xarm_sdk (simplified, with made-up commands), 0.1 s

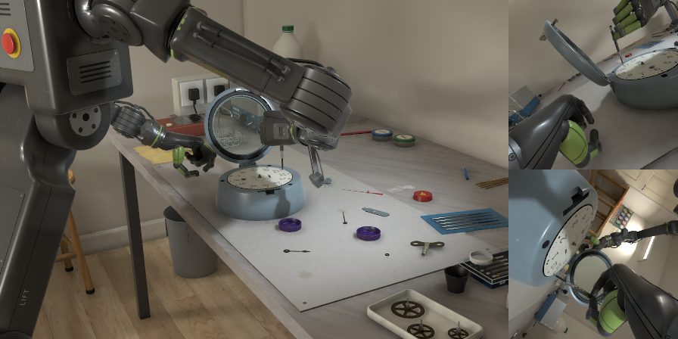R 501 -161 153, 85 50 -17, -52 86 -5, 0, tips 16 37 106, 19 52 108, 7 45 63, -10 43 56, -22 42 51. L 448 44 25, 16 -34 -93, -83 47 -31, 3, tips 17 -34 107, 18 -60 107, 6 -43 74, -10 -40 66, -21 -39 59. Base. Camera -638 -989 554, 74 59 -33, 61 -79 -4
right.set_servo_cartesian([501.2, -160.8, 152.6, -163.8, 79.6, -132.9])
right.set_gripper_position(0)
right.move_thumb(16.4, 36.6, 106.2)
right.move_index(19.0, 52.5, 108.0)
right.move_middle(6.7, 45.5, 62.6)
right.move_ring(-10.2, 42.9, 56.2)
right.move_little(-21.9, 41.9, 51.2)
left.set_servo_cartesian([448.4, 44.0, 25.1, -161.5, -11.9, -123.6])
left.set_gripper_position(24)
left.move_thumb(17.4, -33.9, 106.6)
left.move_index(18.3, -59.7, 107.4)
left.move_middle(6.1, -43.4, 74.2)
left.move_ring(-10.0, -40.2, 66.2)
left.move_little(-21.4, -39.3, 59.4)
base.move(0.0, 0.0, 0.0)

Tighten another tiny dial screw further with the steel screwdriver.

right.set_servo_cartesian([500.9, -161.6, 150.1, -163.8, 79.4, -133.0])
right.move_thumb(19.4, 48.6, 101.2)
right.move_index(23.0, 37.5, 94.0)
right.move_ring(-10.7, 42.5, 55.6)
right.move_little(-21.2, 41.0, 51.9)
left.set_servo_cartesian([448.5, 43.9, 25.0, -161.4, -12.0, -123.6])
left.set_gripper_position(26)
left.move_thumb(17.3, -33.7, 106.7)
left.move_index(18.2, -59.8, 107.5)
left.move_middle(6.0, -43.3, 73.4)
left.move_little(-21.1, -39.3, 59.5)
